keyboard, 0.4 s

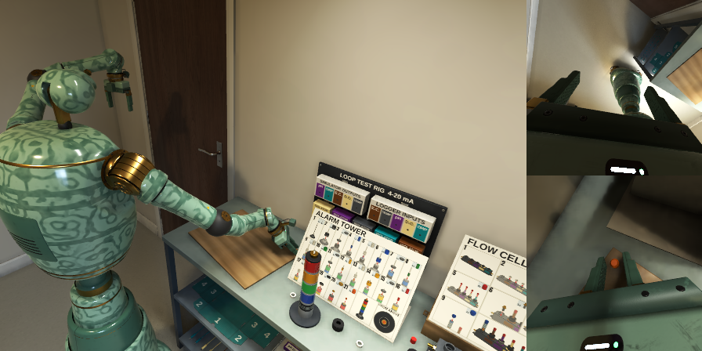R 181 916 1071, 66 75 -3, -4 -1 -100, 29. L -650 436 1466, 0 100 0, 92 0 -40, 110. Base. Camera 943, 2 46 89, 100 -4 0

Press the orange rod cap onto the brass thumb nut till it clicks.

R> s1 x29
